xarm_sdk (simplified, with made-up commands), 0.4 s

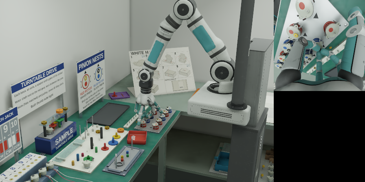R 456 60 38, 0 0 -100, 98 -21 0, 6, tips 0 -10 132, 101 -33 138, 7 9 133, -7 9 133, -102 -33 138. Camera -348 1736 885, 43 -83 -35, -89 -46 0
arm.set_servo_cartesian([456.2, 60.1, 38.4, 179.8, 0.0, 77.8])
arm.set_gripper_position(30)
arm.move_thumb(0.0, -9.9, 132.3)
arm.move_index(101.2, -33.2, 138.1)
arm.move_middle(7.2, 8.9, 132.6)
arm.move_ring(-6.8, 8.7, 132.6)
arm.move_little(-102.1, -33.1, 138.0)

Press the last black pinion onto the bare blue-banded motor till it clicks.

arm.set_servo_cartesian([456.4, 60.6, 28.1, 179.8, 0.0, 77.7])
arm.set_gripper_position(0)
arm.move_thumb(0.0, -3.9, 128.1)
arm.move_index(95.2, -31.2, 142.1)
arm.move_middle(3.2, 3.9, 128.6)
arm.move_ring(-2.8, 3.7, 128.6)
arm.move_little(-93.9, -30.7, 142.6)
